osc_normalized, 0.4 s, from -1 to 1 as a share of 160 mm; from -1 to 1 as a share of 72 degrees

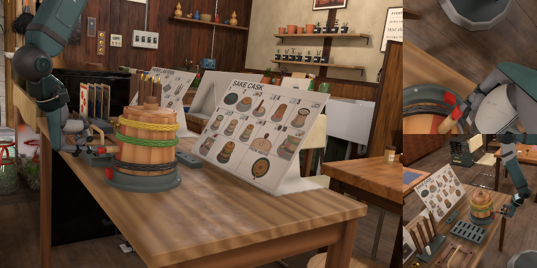R 339 188 90, 85 29 -44, -49 12 -86, 0, tips 21 44 81, 17 49 125, 6 44 74. Base. Camera 360 -691 323, 26 94 -20, 96 -25 9

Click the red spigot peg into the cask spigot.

[0.033, 0.023, -0.011, -0.002, 0.001, 0.002, 1.00, 0.000, 0.000, 0.000, 0.000, -0.010, -0.003, 0.000, 0.000, 0.000, 0.000, 0.000, 0.000]
